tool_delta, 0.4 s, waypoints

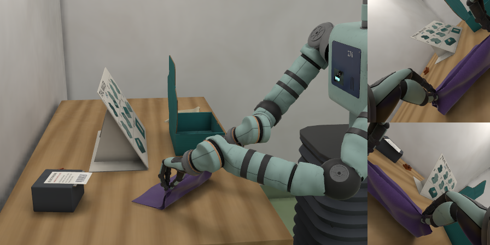R 70 530 1283, -28 94 21, -76 -35 54, 0, tips 12 33 105, 16 44 105, 4 43 106. L -42 532 1127, -29 94 21, 76 35 -55, 0, tips 16 -31 105, 17 -44 106, 3 -36 104. Base. Camera 600, 0 30 95, 100 0 0

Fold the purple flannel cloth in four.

R500452518494501500500t503527487i501484493m500489494 L500548518506501500500t500472487i499519491m501505496 B500500500
